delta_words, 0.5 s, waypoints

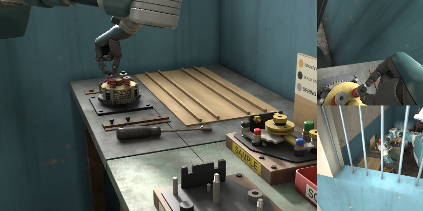R -153 318 1245, -4 100 3, -88 -5 46, 4, tips 15 32 125, 16 60 125, 6 44 70, -10 41 62, -22 40 56. Base. Camera 411, -1 33 94, 100 3 0

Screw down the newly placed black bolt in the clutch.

R right 4 near 16 close 3t501502499i501500500m500500503r500500503l501499503 B500500500
